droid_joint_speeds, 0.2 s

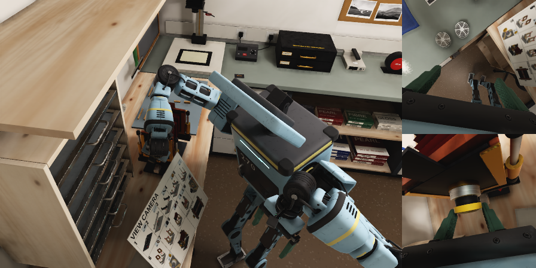R joints -39 140 49 115 97 -99 -156, 407 -335 180, -11 -58 -81, -65 66 -38, 51. L joints 143 68 -82 132 115 -105 67, 317 289 353, 26 0 -97, 0 -100 0, 110. Torso joints 479. Base. Camera 751 544 1175, -41 -61 -68, -84 53 3

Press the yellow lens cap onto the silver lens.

[0.00, 0.00, 0.00, 0.00, 0.00, 0.00, 0.00, 0.63, 0.00, 0.00, 0.00, 0.00, 0.00, 0.00, 0.00, 0.00, 0.000, 0.000, 0.000, 0.00]
